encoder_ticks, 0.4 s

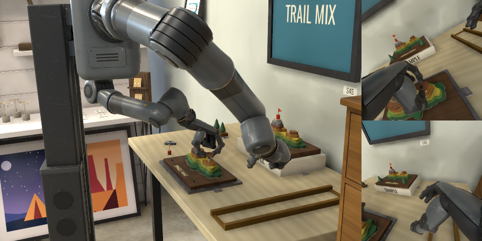R joints 43 78 -82 114 128 -3 -8, 461 -165 120, -16 65 -74, 97 24 0, 64, tips 17 6 124, 27 87 125, 6 87 125, -13 41 66. L joints -20 16 -57 114 -41 -73 84, 338 33 74, 5 -15 -99, -92 -39 1, 7, tips 16 -29 107, 25 -61 109, 6 -45 64, -14 -43 57. Torso joints 834. Base. Camera 111 -1261 566, 10 96 -27, 99 -11 -3
2539,2940,1115,3339,3506,2010,1962,64,17,6,124,27,87,125,6,87,125,-13,41,66,1823,2235,1401,3342,1583,1212,3002,7,16,-29,107,25,-61,109,6,-45,64,-14,-43,57,834,0,0,2048

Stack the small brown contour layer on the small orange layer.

2540,2939,1115,3339,3506,2010,1962,64,17,7,124,28,86,125,6,87,124,-13,41,66,1823,2236,1403,3339,1585,1218,3004,0,18,-32,106,25,-57,107,6,-45,65,-14,-43,58,834,0,0,2048
